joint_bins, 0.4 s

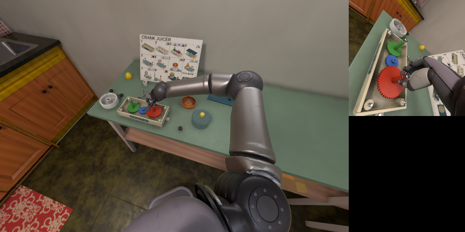R joints 104 40 59 96 -113 -39 51, 577 -81 100, 1 -1 -100, 94 35 1, 9, tips 12 27 104, 20 47 105, 5 50 105, -9 36 46. Torso joints 832. Base. Head -22 55. Camera 118 -29 634, 53 -21 -82, -37 -93 0

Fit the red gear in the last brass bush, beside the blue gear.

119 126 129 124 118 132 133 0 128 128 128 128 128 128 128 128 128 128 128 128 128 128 128 128 128 128
